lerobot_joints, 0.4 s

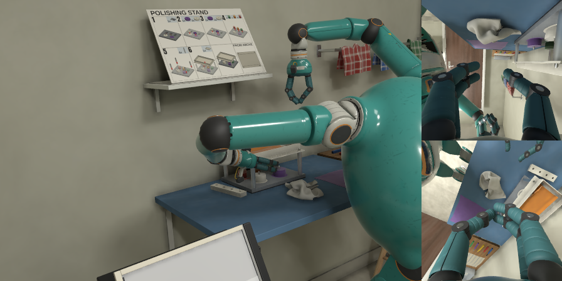R joints 152 40 -92 90 133 -88 43, 389 40 361, 0 -1 -100, 82 57 -1, 0, tips 0 -2 144, 12 12 146, -12 9 145. L joints 47 94 -48 114 -14 49 -13, 391 196 148, 1 -93 -36, 100 1 0, 41, tips 0 30 146, 12 -29 147, -12 -29 146. Torso joints 427. Base. Camera -725 1092 558, 84 -50 -21, -52 -85 -7
{"right_j1.pos": 151.6, "right_j2.pos": 40.0, "right_j3.pos": -91.9, "right_j4.pos": 89.8, "right_j5.pos": 132.9, "right_j6.pos": -88.3, "right_j7.pos": 43.0, "right_grip.pos": 0, "right_thumb_x.pos": 0.0, "right_thumb_y.pos": -1.7, "right_thumb_z.pos": 143.9, "right_index_x.pos": 11.5, "right_index_y.pos": 11.5, "right_index_z.pos": 145.7, "right_middle_x.pos": -11.5, "right_middle_y.pos": 9.3, "right_middle_z.pos": 145.5, "left_j1.pos": 46.7, "left_j2.pos": 94.2, "left_j3.pos": -47.5, "left_j4.pos": 114.0, "left_j5.pos": -14.4, "left_j6.pos": 49.5, "left_j7.pos": -12.9, "left_grip.pos": 33, "left_thumb_x.pos": 0.0, "left_thumb_y.pos": 29.5, "left_thumb_z.pos": 145.8, "left_index_x.pos": 11.5, "left_index_y.pos": -28.6, "left_index_z.pos": 146.6, "left_middle_x.pos": -11.5, "left_middle_y.pos": -28.9, "left_middle_z.pos": 146.5, "t1.pos": 426.9, "forward.pos": 0.0, "left.pos": 0.0, "turn_left.pos": 0.0}

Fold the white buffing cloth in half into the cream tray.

{"right_j1.pos": 149.3, "right_j2.pos": 40.3, "right_j3.pos": -91.5, "right_j4.pos": 93.1, "right_j5.pos": 129.7, "right_j6.pos": -85.9, "right_j7.pos": 39.7, "right_grip.pos": 0, "right_thumb_x.pos": 0.0, "right_thumb_y.pos": -3.4, "right_thumb_z.pos": 143.4, "right_index_x.pos": 11.5, "right_index_y.pos": 9.9, "right_index_z.pos": 144.9, "right_middle_x.pos": -11.5, "right_middle_y.pos": 7.8, "right_middle_z.pos": 144.9, "left_j1.pos": 46.7, "left_j2.pos": 94.2, "left_j3.pos": -47.5, "left_j4.pos": 114.0, "left_j5.pos": -14.4, "left_j6.pos": 49.5, "left_j7.pos": -12.9, "left_grip.pos": 33, "left_thumb_x.pos": 0.0, "left_thumb_y.pos": 29.7, "left_thumb_z.pos": 145.8, "left_index_x.pos": 11.5, "left_index_y.pos": -29.0, "left_index_z.pos": 146.5, "left_middle_x.pos": -11.5, "left_middle_y.pos": -28.6, "left_middle_z.pos": 146.4, "t1.pos": 426.9, "forward.pos": 0.0, "left.pos": 0.0, "turn_left.pos": 0.0}
